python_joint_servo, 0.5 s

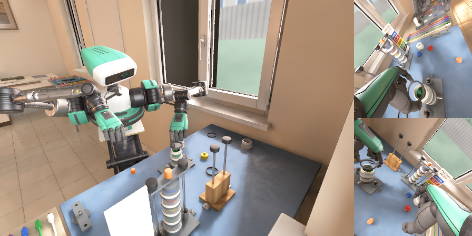R joints 140 43 -99 118 89 -68 54, 497 -36 221, 0 0 -100, 91 42 0, 49, tips 15 3 124, 15 90 126, 6 44 74, -10 40 66, -22 39 60. L joints 119 79 -89 126 92 -62 14, 488 206 146, 0 -1 -100, -81 58 0, 35, tips 14 -13 125, 14 -82 125, 7 -45 63, -10 -43 56, -22 -42 51. Torso joints 126. Base. Camera 1146 -37 583, -85 33 -41, 38 92 -5
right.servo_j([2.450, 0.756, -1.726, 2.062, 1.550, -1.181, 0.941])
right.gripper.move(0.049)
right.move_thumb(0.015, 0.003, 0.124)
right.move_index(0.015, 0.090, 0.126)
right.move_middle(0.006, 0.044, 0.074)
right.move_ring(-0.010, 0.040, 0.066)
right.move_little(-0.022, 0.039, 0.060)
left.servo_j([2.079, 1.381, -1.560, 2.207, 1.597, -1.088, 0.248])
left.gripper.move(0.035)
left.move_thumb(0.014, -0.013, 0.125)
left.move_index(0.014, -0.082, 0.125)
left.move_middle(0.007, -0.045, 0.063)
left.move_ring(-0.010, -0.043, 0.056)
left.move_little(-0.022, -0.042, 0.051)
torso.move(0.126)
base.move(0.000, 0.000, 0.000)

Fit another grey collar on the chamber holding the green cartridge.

right.servo_j([2.450, 0.754, -1.726, 2.058, 1.552, -1.182, 0.937])
right.gripper.move(0.048)
right.move_middle(0.007, 0.044, 0.074)
right.move_ring(-0.010, 0.041, 0.065)
right.move_little(-0.021, 0.039, 0.059)
left.servo_j([2.042, 1.391, -1.578, 2.230, 1.553, -1.049, 0.263])
left.gripper.move(0.020)
left.move_thumb(0.014, -0.023, 0.124)
left.move_index(0.016, -0.073, 0.125)
left.move_little(-0.021, -0.041, 0.052)
